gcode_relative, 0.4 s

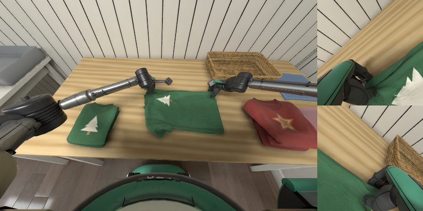R 541 -313 20, 2 0 -100, 100 -5 2, 13, tips 15 33 125, 21 61 125, 4 61 125, -13 61 121, -27 63 109. L 557 39 24, 1 1 -100, -100 6 -1, 6, tips 16 -39 123, 21 -59 125, 4 -60 125, -12 -59 121, -27 -60 109. Base. Head 0 49. Camera 125 0 498, 57 0 -82, 0 -100 0

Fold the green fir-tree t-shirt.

T1 G91 G1 X2.9 Y-0.1 Z0.5 A0.0 B0.0 C0.0 S26.6
T1 M100 (thumb) 1.2 -1.9 -0.2
T1 M100 (index) 0.2 5.9 0.0
T1 M100 (middle) 0.0 4.7 -0.1
T1 M100 (ring) 0.0 5.8 0.0
T1 M100 (little) 0.0 5.6 0.0
T2 G91 G1 X3.0 Y-0.2 Z0.3 A0.0 B0.0 C0.0 S24.5
T2 M100 (thumb) -0.4 5.9 0.6
T2 M100 (index) 0.1 -5.9 0.1
T2 M100 (middle) 0.0 -5.5 0.3
T2 M100 (ring) 0.0 -5.9 -0.1
T2 M100 (little) 0.4 -6.3 0.0
